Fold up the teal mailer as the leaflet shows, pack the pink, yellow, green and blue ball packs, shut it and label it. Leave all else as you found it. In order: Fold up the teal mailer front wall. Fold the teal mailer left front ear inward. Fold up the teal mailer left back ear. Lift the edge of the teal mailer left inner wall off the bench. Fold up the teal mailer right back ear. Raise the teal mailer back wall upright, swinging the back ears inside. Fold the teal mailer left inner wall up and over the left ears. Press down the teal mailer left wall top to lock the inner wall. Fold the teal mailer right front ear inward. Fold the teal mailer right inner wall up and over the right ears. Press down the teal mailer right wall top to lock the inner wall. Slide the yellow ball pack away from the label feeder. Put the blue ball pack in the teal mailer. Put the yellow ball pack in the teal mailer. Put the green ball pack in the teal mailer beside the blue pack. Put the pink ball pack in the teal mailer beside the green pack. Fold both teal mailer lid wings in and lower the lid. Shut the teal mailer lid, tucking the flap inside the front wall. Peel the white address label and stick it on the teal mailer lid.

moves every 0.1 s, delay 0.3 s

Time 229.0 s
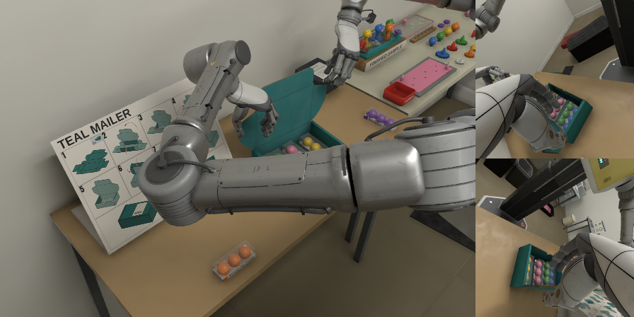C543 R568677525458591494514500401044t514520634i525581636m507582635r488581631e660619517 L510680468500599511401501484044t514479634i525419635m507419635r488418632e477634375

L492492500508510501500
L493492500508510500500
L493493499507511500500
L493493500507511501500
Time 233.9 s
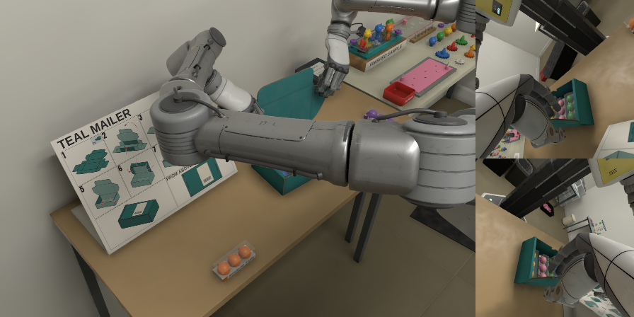C543 R563688525459591492514498401027t515528634i525570636m507574635r488573631e652625515 L504688482519591536410501544028t515471634i525427635m506427635r488427632e479619395

Rt501504500i500494500m500495500r501500500 Lt501496500i500505500m500505500
Rt501504500i500496500m500495500r500502500 Lt501496500i500505500m500505500
Rt501504500i500495500m500495500r500502500 Lt501496500i500505500m500505500r500499500
Rt501505500i500496500m500495500 Lt501496500i500506500m500505500
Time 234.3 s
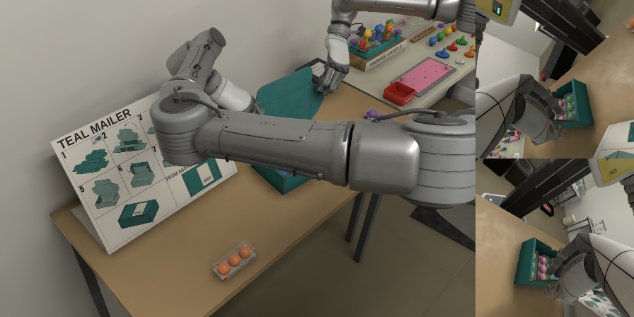C543 R563688525459591492514498401014t516534634i525560635m507566635r489568632e652625515 L504688482519591536410501544015t516466634i525434636m506434635r488426631e479619395

Rt501505500m500495500 Lt501496500i500506500m500499500
Rt500500499m500497500 Lt500501500i500506500
Rt500505499i499497499m500498499r500499500 Lt500497499i499502499m500503499
Rt501511497i499495498m499497498r500498499 Lt501492497i499503498m500506498
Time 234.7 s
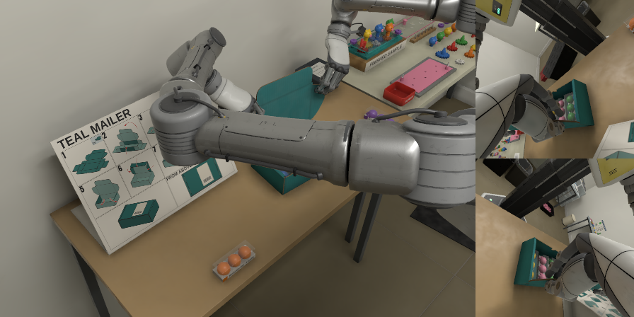C543 R563688525459591492514498401005t516537635i525556636m507561636r489570632e652625515 L504688482519591536410501544007t516462635i525440636m507438636r488426631e479619395

Rt501515495i498493497m499496497 Lt501486496i498505497m500507498r500501500
Rt501513495r500498499 Lt501486496i499505498m499507498
Rt501513495i499492497m500494497r500499500 Lt501488496
Rt501512496i499492497m500494498 Lt501489496m499507497r500501500
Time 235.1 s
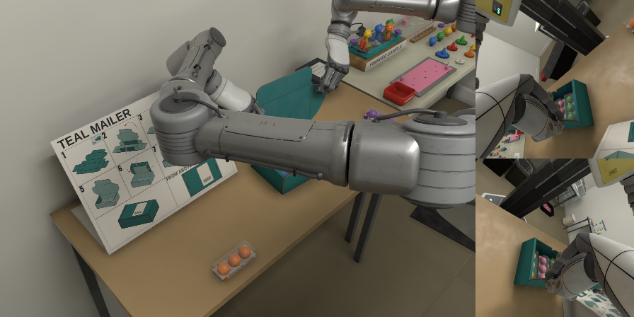C543 R563688525459591492514498401001t517539634i524553635m506561636r489569631e652625515 L504688482519591536410501544002t517460634i524445634m507438636r488426631e479619395

Rt500512496 Lt500489496m500507497
Rt500512496 Lt500489496
Rt501513496 Lt500489496r500501500
Rt500513496 Lt500489496
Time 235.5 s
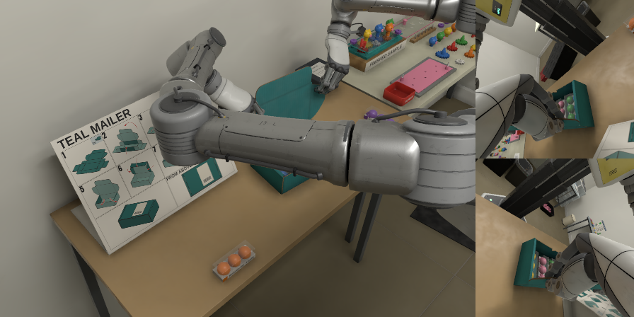C543 R563688525459591492514498401000t517540634i525553635m507560635r489568631e652625515 L504688482519591536410501545001t517459634i524445634m507439636r488428631e479619395

Rt500513496 Lt500489496
Rt500513496 Lt500489496r500501500
Rt500513496 Lt500489496
Rt500513496 Lt500489496
Rt500513496 Lt500489496r500501500
Rt500513496 Lt500489496
Rt500513495 L501499499500499500500t500489496
R502499497501504500500t500513495 L503499497500495500500t500489497r500501500
R503499494501509500500t500513495e513498502 L505499495500491501500t500489497
R504498492501511500500t500513496 L507499494500490502500t500489496
R504498492501511499500t500513496 L507499494500490501500t500489496e495495488
R502499491501513498500t500513496r500499500 L508499495499488501500t499489496
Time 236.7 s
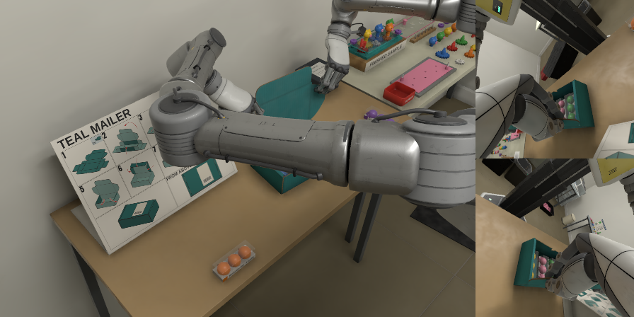C543 R563688525459591494512499401000t517540634i525553635m507560635r489568631e654625515 L504688482518591536409501542001t517459634i524445634m507439636r488430631e479619394

R501499490500514498500t500514496i498494498 L509499496498486501500t499488496r500501500
R501499489499515498500t500514495 L510499496497485500500t499488496
R500499489499515497500t500514495m500496498 L510499497497485500500t499488496i499503499
R499499489499515497500t500515495r500499500 L510499498497485500500t499488496
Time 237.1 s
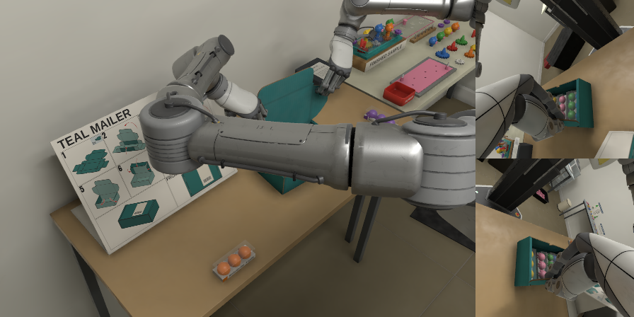C543 R564688522461592504491500400001t517539634i525552635m507559635r489567631e664623516 L507688480508592537403499523001t517460634i524446634m507439636r488430631e475616386

R497499489499515497500t500515495 L511499499498484500500t499488496
R497499490499516497500t500515495m500498499e503494501 L511499500497484500500t499488496m500504498
R496499490499516498500t500514495r500499500e503493501 L511499500497484500500t499488496
R495499490498516498500t500514495i499494497 L510499501497484500500t499488496i500504498
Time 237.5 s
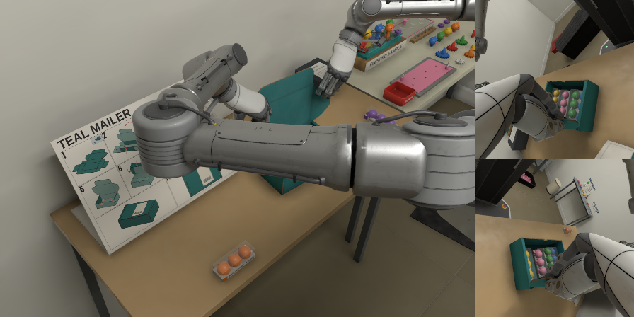C543 R565688518467594510471500404000t517539634i524552635m507558635r489567631e668623516 L510688479501594534400499503000t517460634i524446634m507441635r488431631e474614383

R494499490498517498500t500514495 L510499503497483499500t499488496m500502499e500490503
R494499491498517498500t500514496 L511500503498483499500t499488496
R494499491498516498500t500513496i498493497r500499500 L511499503498484499500t499489496i499505498
R493499492499515498500t499513496i498492497 L510499504498485499500t499489496
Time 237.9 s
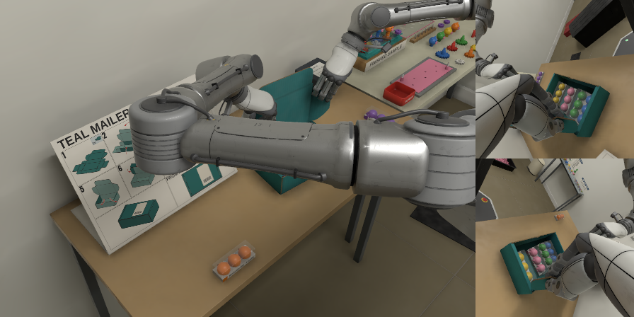C543 R563688515474595515449500414000t517539634i524552635m507558634r489565631e671619517 L513688479492596529402499479000t517459634i524445634m507442634r488431631e473611381

R492499493499513499500t499513495 L509499505499487499500t499489496m500501500
R491499493499512500500t499513496m499498500 L509500505500488500500t499489496
R493500493501511500500t499513496 L508501504501488501500t498489496m500501499
R499503490506507504500t499513496r500499500 L509504498505493504500t498489496
